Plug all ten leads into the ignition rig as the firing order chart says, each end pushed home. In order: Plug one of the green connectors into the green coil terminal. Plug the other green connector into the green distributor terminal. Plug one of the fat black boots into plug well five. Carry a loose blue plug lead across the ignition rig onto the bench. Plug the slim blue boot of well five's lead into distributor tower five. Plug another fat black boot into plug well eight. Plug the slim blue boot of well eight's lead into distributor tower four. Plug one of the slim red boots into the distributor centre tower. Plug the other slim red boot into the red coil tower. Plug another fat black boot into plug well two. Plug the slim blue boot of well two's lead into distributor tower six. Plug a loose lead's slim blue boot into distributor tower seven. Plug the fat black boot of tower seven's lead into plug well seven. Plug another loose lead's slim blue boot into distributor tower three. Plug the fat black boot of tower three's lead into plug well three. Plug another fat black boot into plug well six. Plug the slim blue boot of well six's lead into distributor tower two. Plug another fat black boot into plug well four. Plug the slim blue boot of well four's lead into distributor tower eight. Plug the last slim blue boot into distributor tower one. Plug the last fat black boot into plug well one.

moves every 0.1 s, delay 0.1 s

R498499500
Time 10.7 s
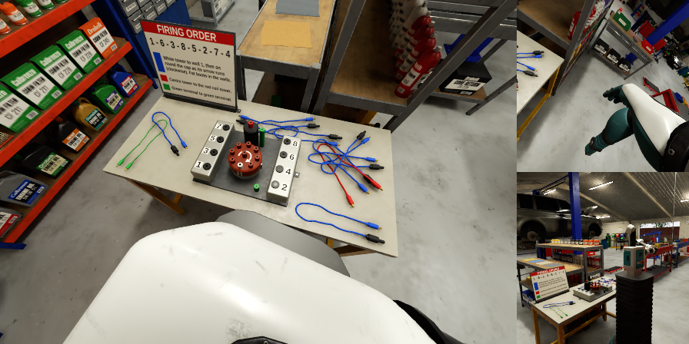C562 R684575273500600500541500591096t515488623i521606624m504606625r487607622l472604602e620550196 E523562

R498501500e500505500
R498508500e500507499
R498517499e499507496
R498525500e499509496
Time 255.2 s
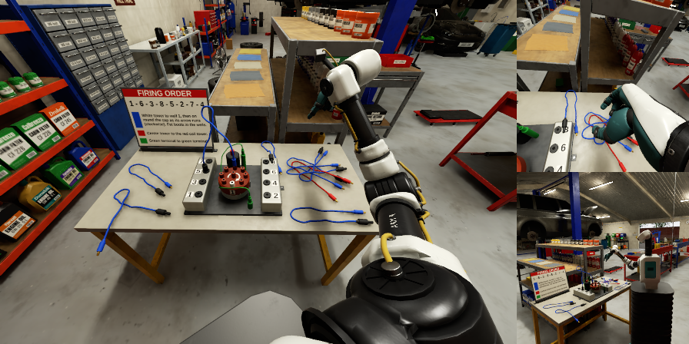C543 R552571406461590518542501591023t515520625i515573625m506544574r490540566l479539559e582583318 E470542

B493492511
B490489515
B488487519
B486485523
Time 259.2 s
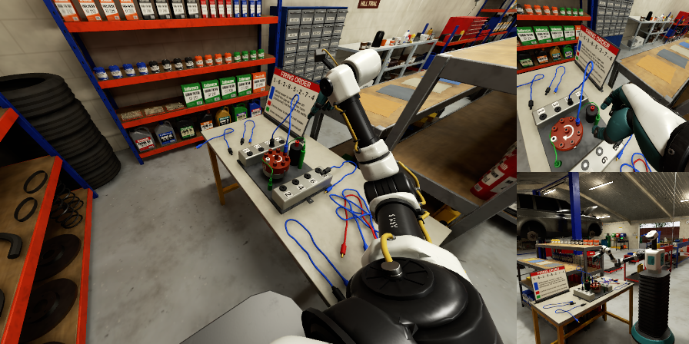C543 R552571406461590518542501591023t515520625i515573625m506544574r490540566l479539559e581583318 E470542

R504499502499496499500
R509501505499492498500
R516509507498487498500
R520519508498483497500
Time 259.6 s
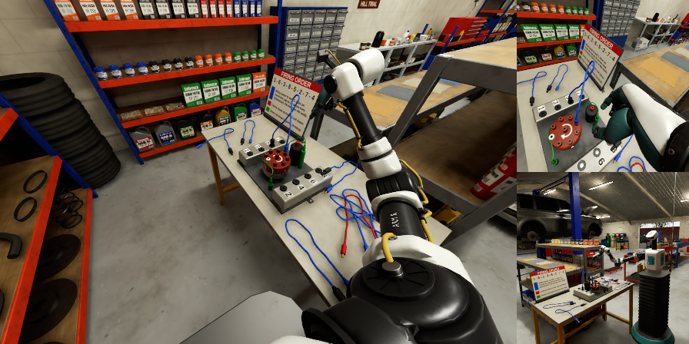C543 R556573408461591512532502595023t515520625i515573625m506544574r490540566l479539559e584580318 E470542

R524525508498481497500
R524527507499480497500
R524527505500481497500
R523528504500481497500
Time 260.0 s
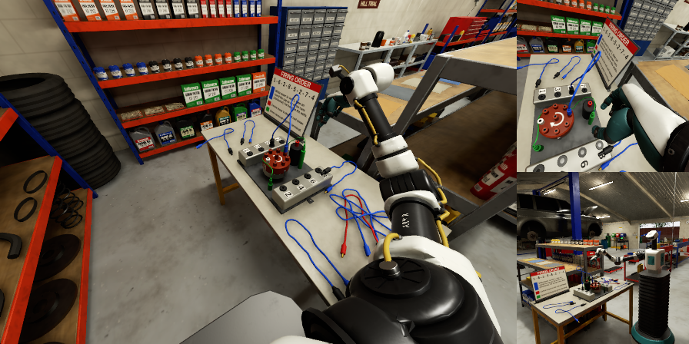C543 R565585410463593499505503600023t515520625i515573625m506544574r490540566l479539559e588577315 E470542

R524529504500481497500
R523532503500480498500
R524533501501480498500
R524534498502480498500
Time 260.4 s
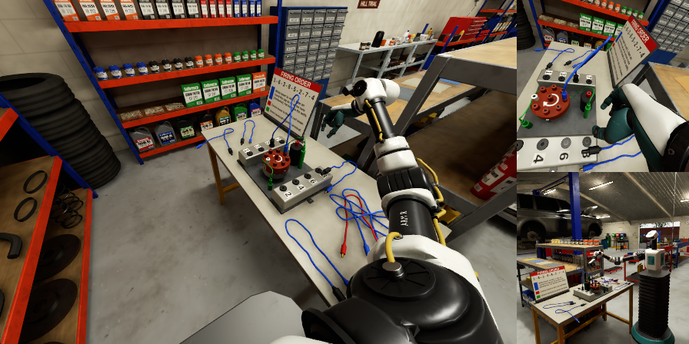C543 R576598412468594489478504597023t515520625i515573625m506544574r490540566l479539559e585577318 E470542

R524533494503481497500
R523533491503481497500
R520534488504482497500
R515537486504484497500
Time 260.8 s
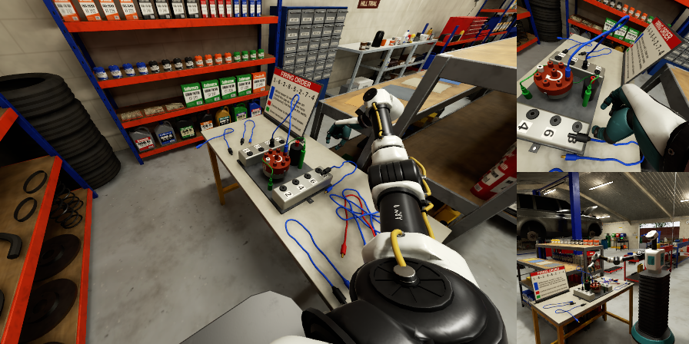C543 R586613409474595485453501588023t515520625i515573625m506544574r490540566l479539559e579573323 E470542

R509534487503489497500
R502526490502494498500
R498515492
R498505494500499499500
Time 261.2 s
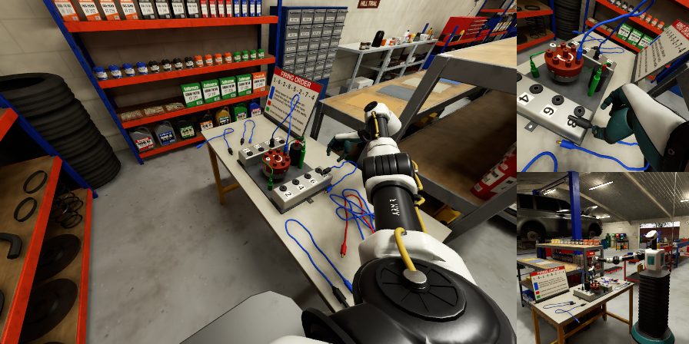C543 R588625406478596485444500583023t515520625i515573625m506544574r490540566l479539559e577573324 E470542

hold
hold
hold
hold
R497502494501501499500
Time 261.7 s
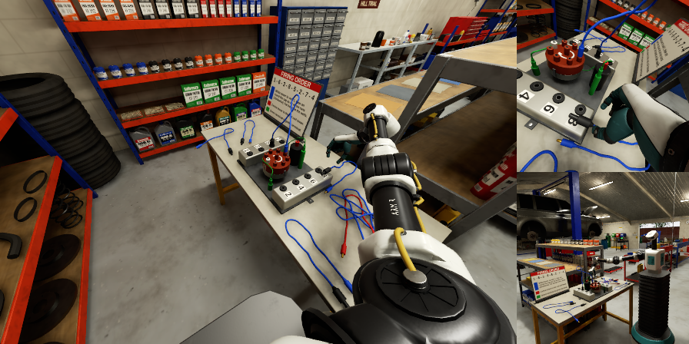C543 R588625406478596485443500582023t515520625i515573625m506544574r490540566l479539559e576572325 E470542

R495507492502500498500
R493512488
R491513489502500498500
R490517490
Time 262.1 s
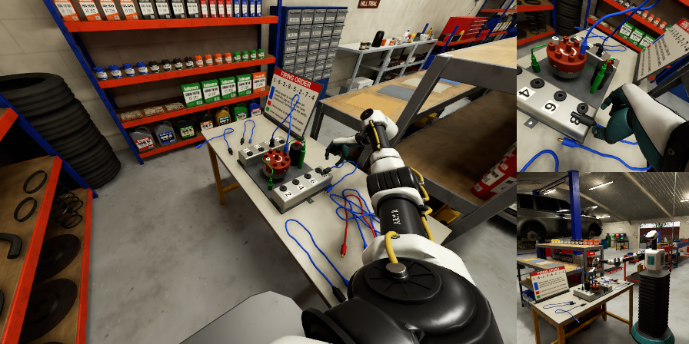C543 R587629404480597486443500582023t515520625i515573625m506544574r490540566l479539559e584582316 E470542

R491519491
R493518493
R495514495
R498508497
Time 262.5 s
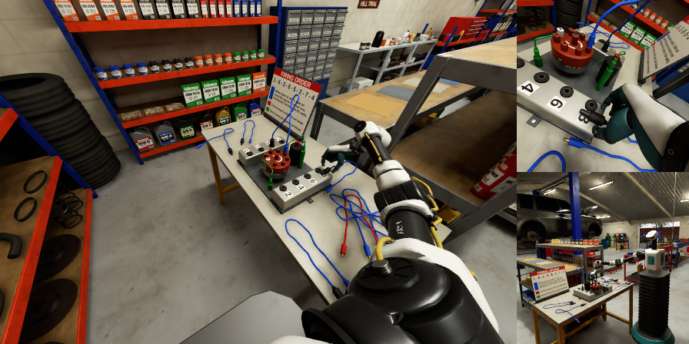C543 R584637402482597487444500583023t515520625i515573625m506544574r490540566l479539559e587586312 E470542

R499503498
hold
hold
Rt500506500i499496500
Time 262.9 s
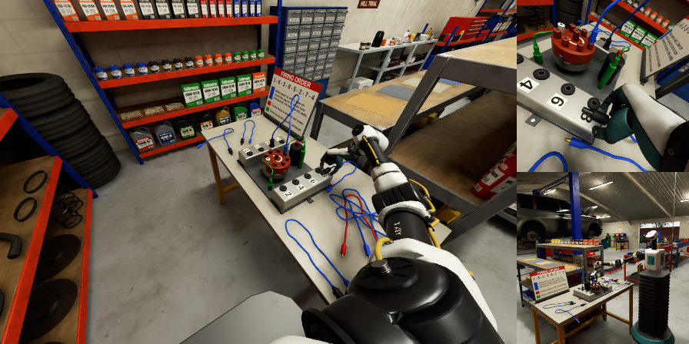C543 R583639402481597487444500583023t515520625i515573625m506544574r490540566l479539559e586586312 E470542

hold
Rt500506500i500495500
Rt500505500i500495500
Rt500505500i500495500
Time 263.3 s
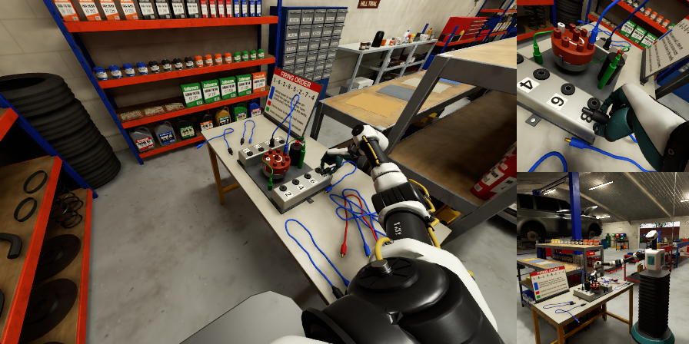C543 R583639402481597487444500583014t515527625i515568625m506544574r490540566l479539559e586586312 E470542

Rt500505500i500495500
Rt500505500i500495500
Rt500501500i500499500
Rt501515495i502484495m500500499r500500499l500500499
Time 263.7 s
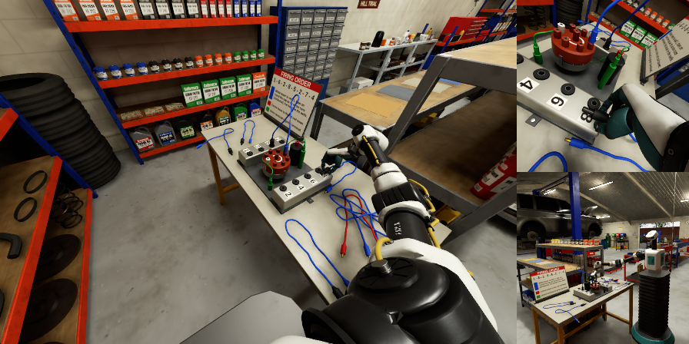C543 R583639402481597487444500583009t515530625i515565626m506544574r490540566l479539559e586586313 E470542

Rt504531486i506469486m500500497r500500497l500500498
Rt506543476i509459476l500500497
Rt506541477m500500497r500500497
Rt505541478i509459476m500500497r500500497l501501498
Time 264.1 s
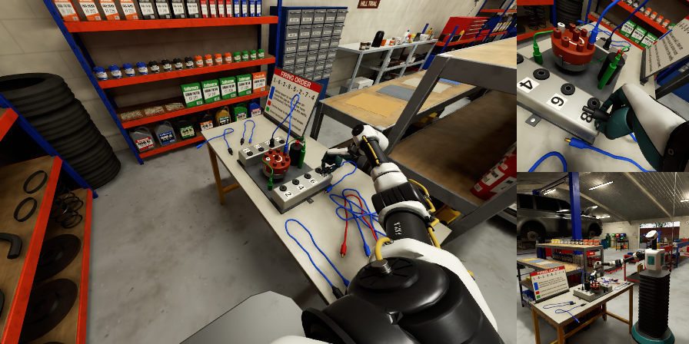C543 R583639402481597487444500583005t515534624i515564625m506544572r491540563l479539556e586586312 E470542

Rt505540478m500500497l501501498
Ri509458475m500500497r500500497l501501498
R499498497
Rm500500497r499500497l500500498
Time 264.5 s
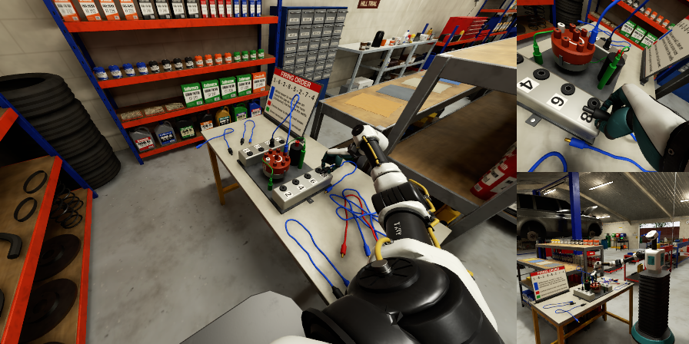C543 R583639402481597487444500583005t515534624i515564625m506544568r491540560l479540554e586586312 E470542

hold
Rm500500497r500501498l500500498
hold
Ri509457475m500500497r500501499l500501499
hold
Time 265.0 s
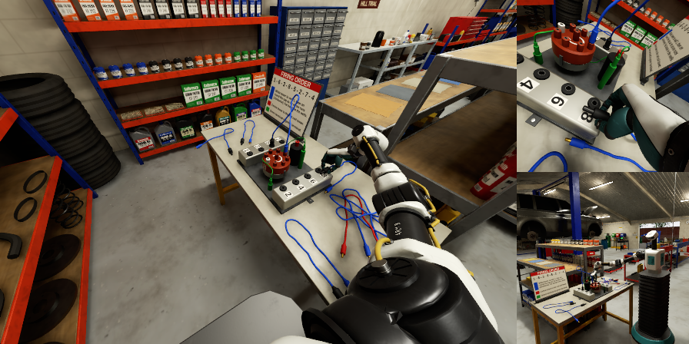C543 R583639402481597487444500583005t515534623i515564625m506544565r491541557l479540552e586586312 E470542

Rm500501498r499501499l500501499
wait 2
Rr500502499
hold
R499497497
hold
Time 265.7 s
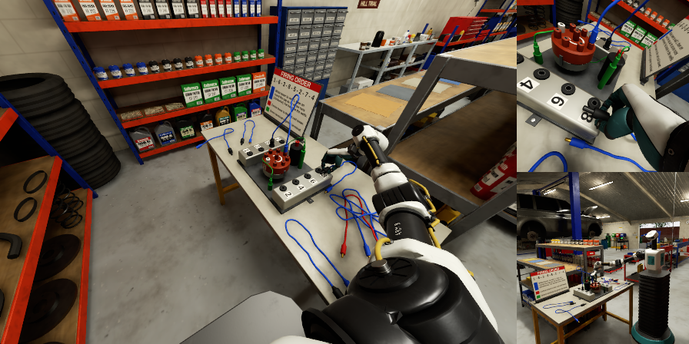C543 R583639402481597487444500583005t515534623i515564625m506545562r490543556l478542551e586586312 E470542

R499497497
hold
hold
R499486498
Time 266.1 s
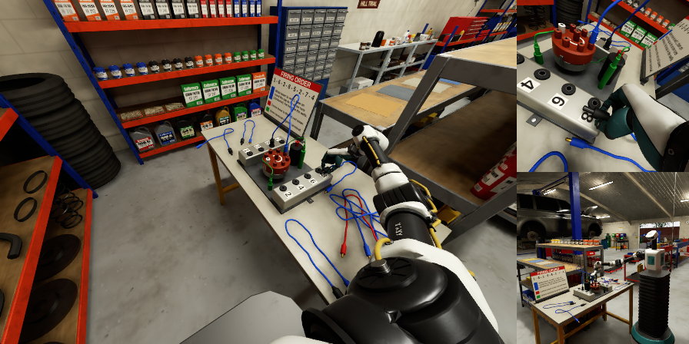C543 R583639402481597487444500583005t515534623i515564625m506545562r490543556l478542551e587586312 E470542

R499472499500500499500
R499456500501501496500
R497447501501502494500
R493444500501503489500
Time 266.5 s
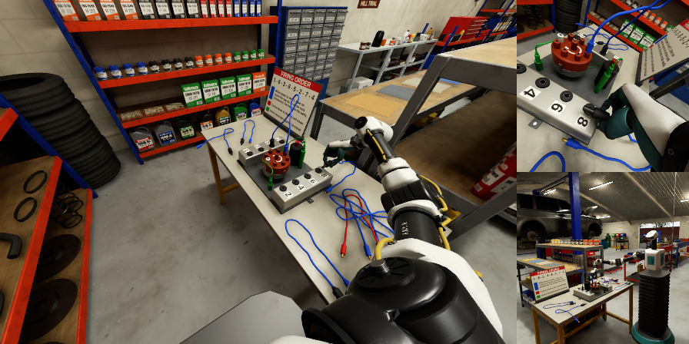C543 R583624402486598488445502583005t515534623i515564625m506545562r490543556l478542551e591581310 E470542

R489447499502504485500
R485455498504504483500
R483462497505504482500
R482469496506504482500
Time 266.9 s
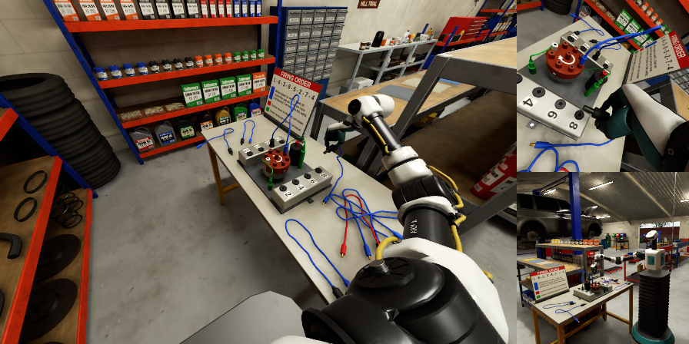C543 R579606403508599492451511586005t515534623i515564625m506545562r490543556l478542551e593578310 E470542

R482471495507503482500
R483473493507503482500
R484474491508503482500t505538479
R484475488508503482500
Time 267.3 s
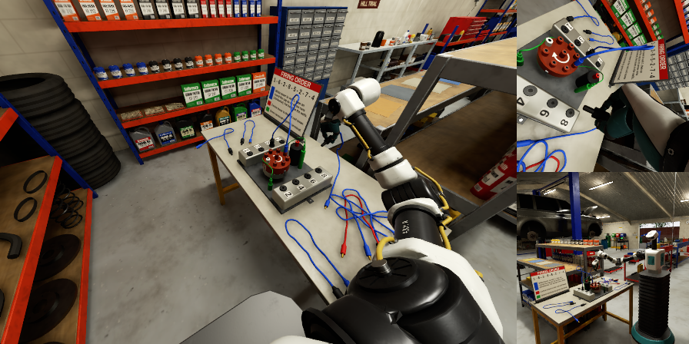C543 R573595401533594501458513590005t515534623i515564625m506545562r490543556l478542551e588583312 E470542

R485474486508504482500
R485474484508505482500
R484475483509505483500
R483477481510505483500
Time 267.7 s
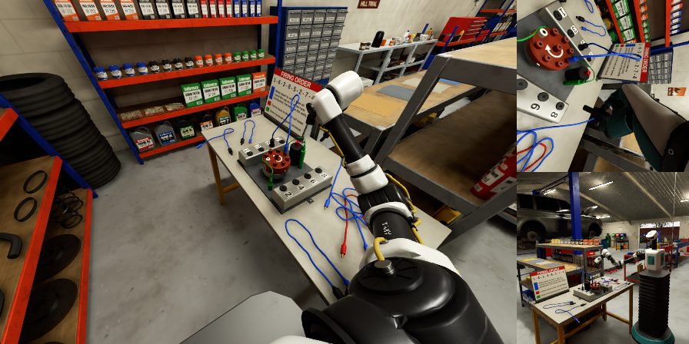C543 R568585396555583509467511594005t515534623i515564625m506545562r490543556l478542551e575593316 E470542

R482479480511505484500
R482481479511505484500
R482481479511504484500
R483480477511504483500
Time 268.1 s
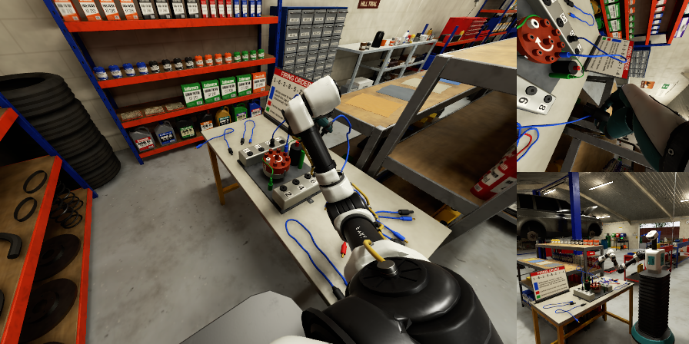C543 R562576388572567517475502597005t515534623i515564625m506545562r490543556l478542551e557604317 E470542

R485478475510504482500
R488472469508505482500
R491467465506506482500
R494462461504506485500
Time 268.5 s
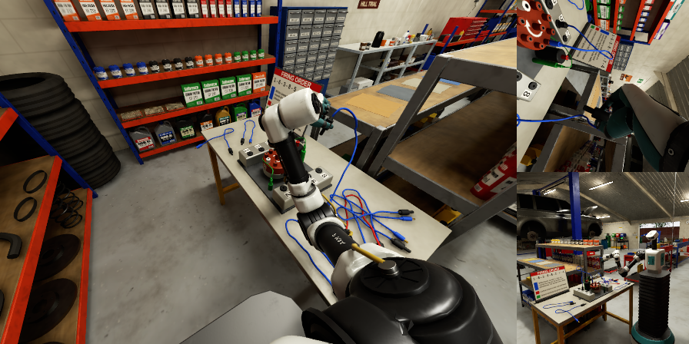C543 R558565377587547519481495598005t515534623i515564625m506545562r490543556l478542551e539610315 E470542

R498461459502506487500
R500462457500505491500
R500464456498504493500
R497466454497503496500
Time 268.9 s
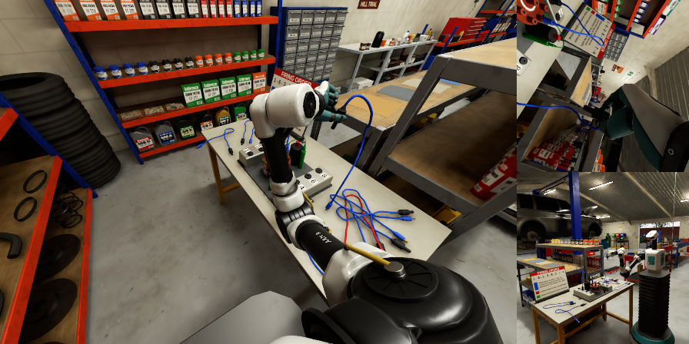C543 R557551360593535513488496599005t515534623i515564625m506545562r490543556l478542551e524606318 E470542

R493470454497502498500
R489479461
R488487473498501499500
R492493486
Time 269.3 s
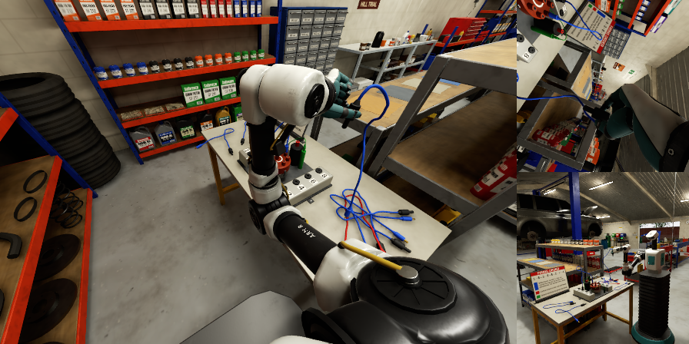C543 R554542345593534510489499599005t515534623i515564625m506545562r490543556l478542551e506598318 E470542

hold
hold
hold
hold
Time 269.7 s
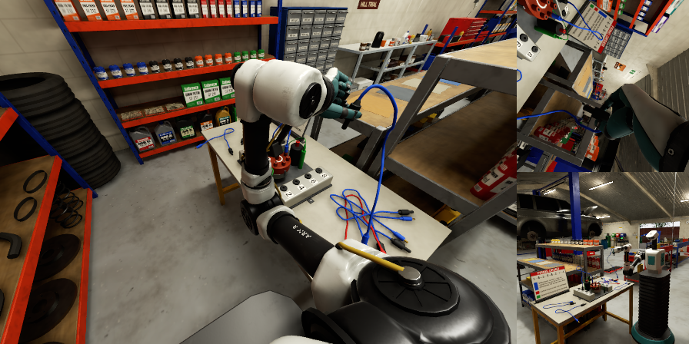C543 R553542344594534509490500599005t515534623i515564625m506545562r490543556l478542551e504597318 E470542

hold
hold
R498498499
hold
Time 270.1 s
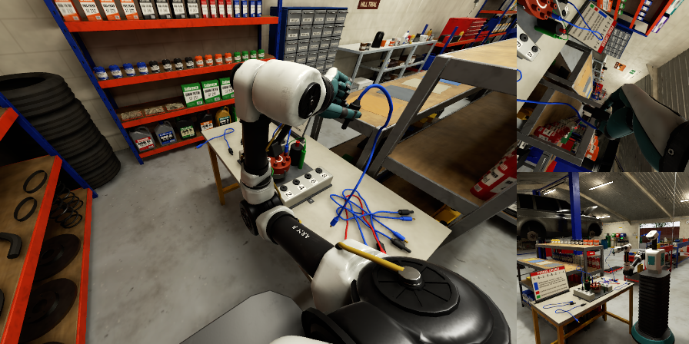C543 R553542344594534510490500599005t515534623i515564625m506545562r490543556l478542551e504597318 E470542

hold
hold
hold
hold
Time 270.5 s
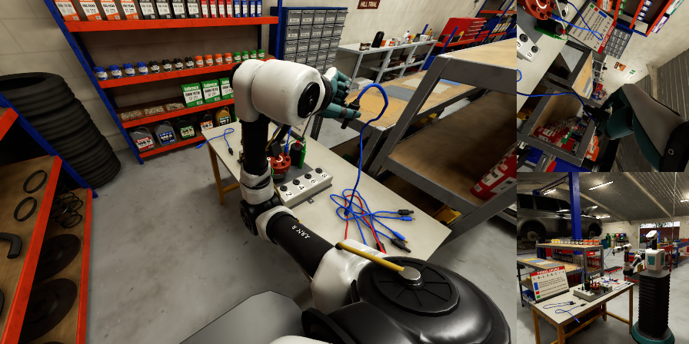C543 R553542344594534509490500599005t515534623i515564625m506545562r490543556l478542551e504597317 E470542

hold
hold
hold
hold
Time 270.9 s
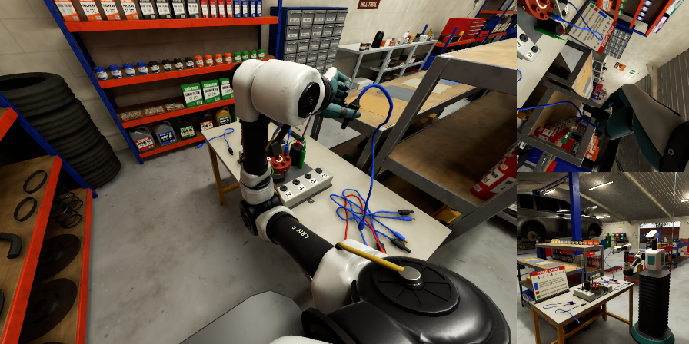C543 R553542344594534510490500599005t515534623i515564625m506545562r490543556l478542551e504597317 E470542

hold
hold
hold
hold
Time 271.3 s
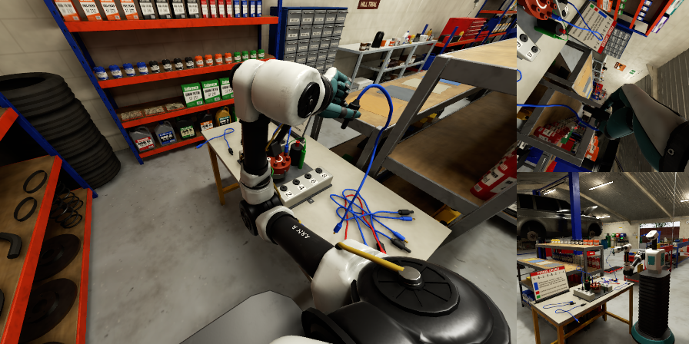C543 R553542344594534510490500599005t515534623i515564625m506545562r490543556l478542551e504597317 E470542

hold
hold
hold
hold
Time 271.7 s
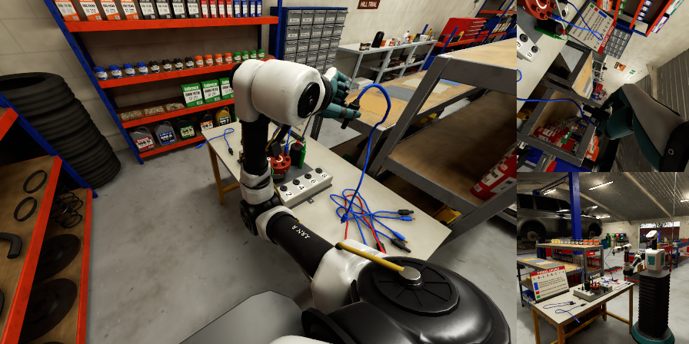C543 R553542344594534510490500599005t515534623i515564625m506545562r490543556l478542551e504597317 E470542

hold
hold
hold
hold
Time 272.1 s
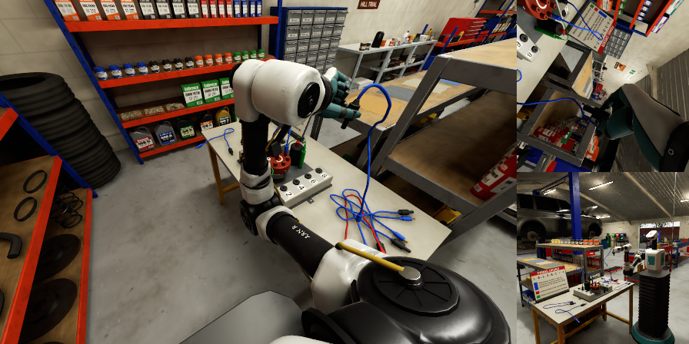C543 R553542344594534510490500599005t515534623i515564625m506545562r490543556l478542551e504597317 E470542

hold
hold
Rt505538480i509456474
hold
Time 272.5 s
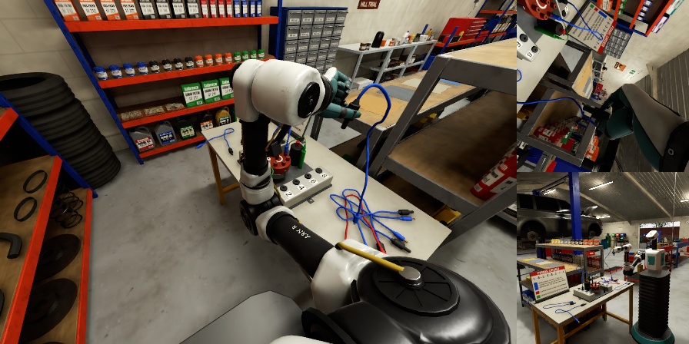C543 R553542344594534510490500599005t515534623i515564625m506545562r490543556l478542551e504597317 E470542

hold
hold
hold
hold
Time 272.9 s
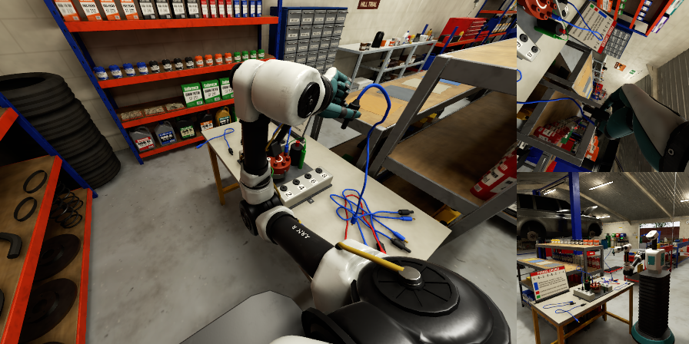C543 R553542344594534510490500599005t515534623i516564625m506545562r490543556l478542551e504597317 E470542

hold
hold
hold
hold
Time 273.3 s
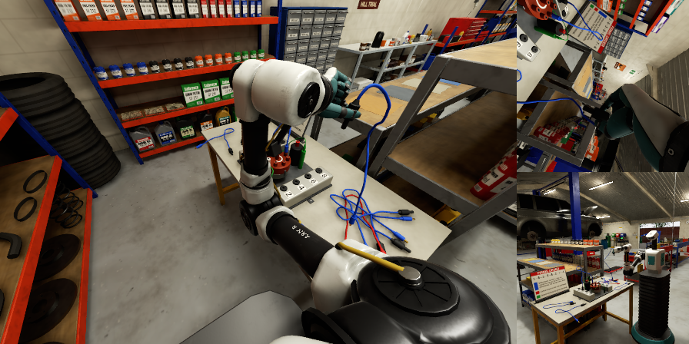C543 R553542344594534510490500599005t515534623i516564625m506545562r490543556l478542551e504597317 E470542

hold
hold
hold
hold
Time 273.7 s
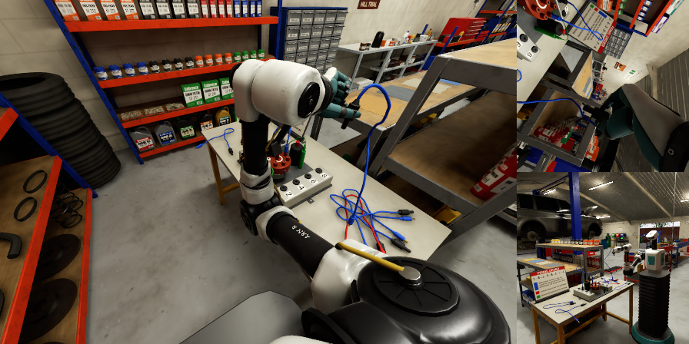C543 R553542344594534510490500599005t515534623i516564625m506545562r490543556l478542551e504597317 E470542

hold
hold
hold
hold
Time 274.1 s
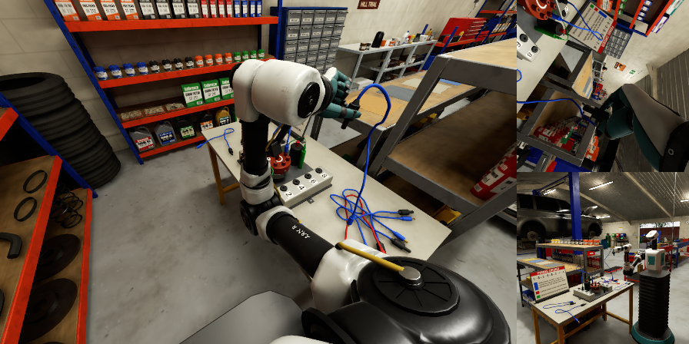C543 R553542344594534510490500599005t515534623i516564625m506545562r490543556l478542551e504597317 E470542

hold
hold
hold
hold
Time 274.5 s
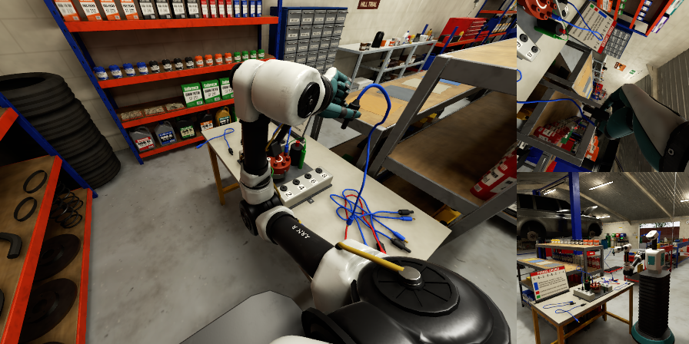C543 R553542344594534510490500599005t515534623i516564625m506545562r490543556l478542551e504597317 E470542

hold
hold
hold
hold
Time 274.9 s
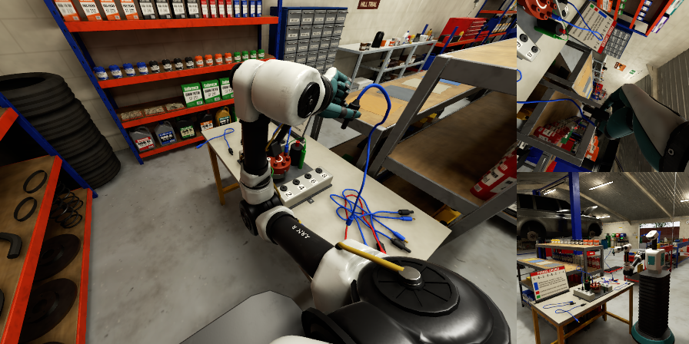C543 R553542344594534510490500599005t515534623i516564625m506545562r490543556l478542551e504597317 E470542

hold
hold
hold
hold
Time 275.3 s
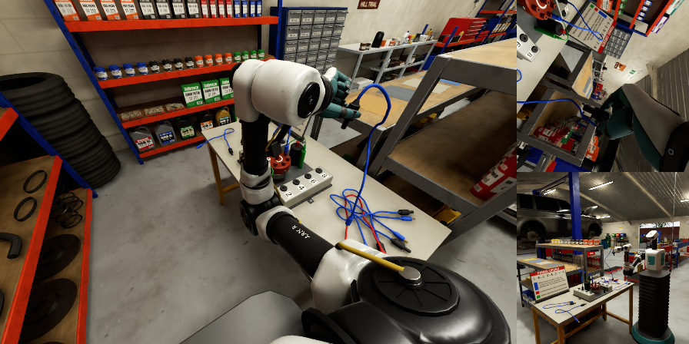C543 R553542344594534510490500599005t515534623i516564625m506545562r490543556l478542551e504597317 E470542

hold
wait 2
Rt506537480i509456473
hold
hold
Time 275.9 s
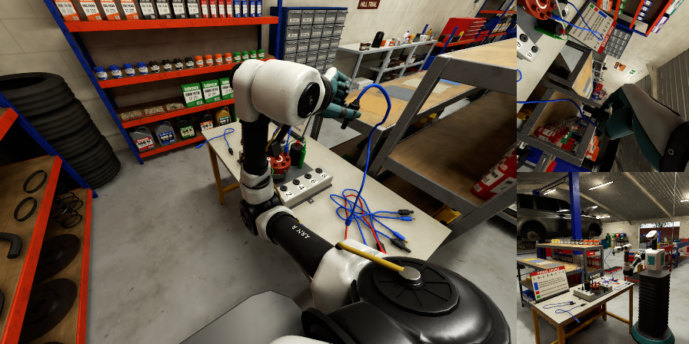C543 R553542344594534510490500599005t516534624i516564625m506545562r490543556l478542551e504597317 E470542

hold
hold
hold
hold
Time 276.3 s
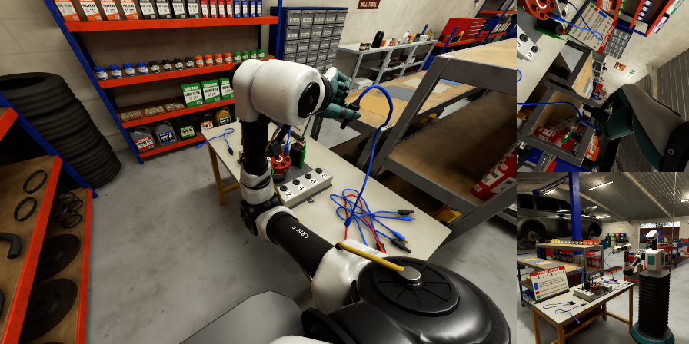C543 R553542344594534510490500599005t517534624i516564625m506545562r490543556l478542551e504597317 E470542

hold
hold
hold
hold
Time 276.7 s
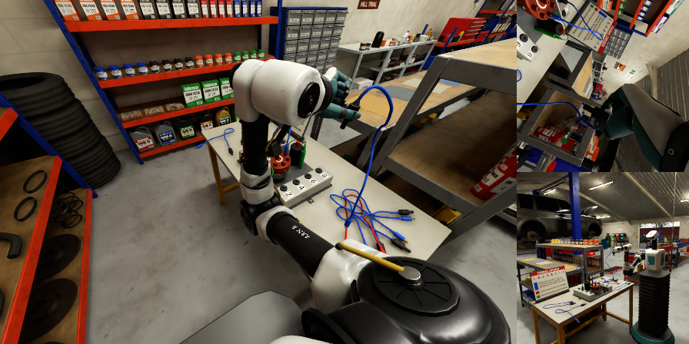C543 R553542344594534510490500599005t517534624i516564625m506545562r490543556l478542551e504597317 E470542

hold
hold
hold
hold
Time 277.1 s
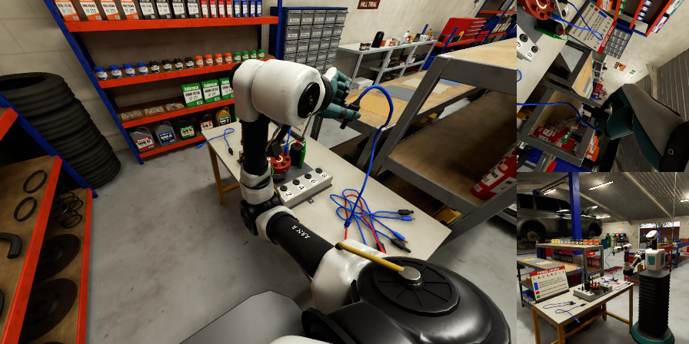C543 R553542344594534510490500599005t517534624i516564625m506545562r490543556l478542551e504597317 E470542

Rt503538481
hold
hold
hold
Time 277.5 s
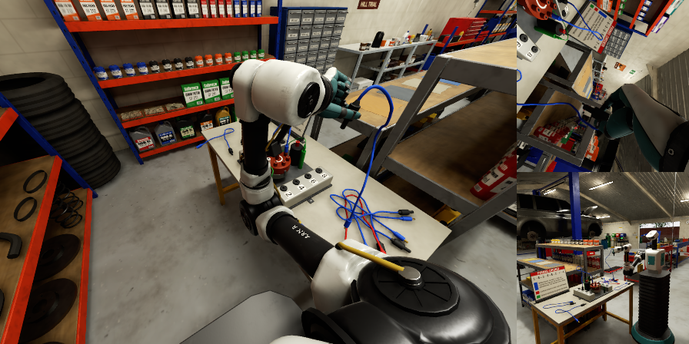C543 R553542344594534510490500599006t516533624i516563625m506545562r490543556l478542551e504597317 E470542

hold
Rt503539479i509458474
hold
hold
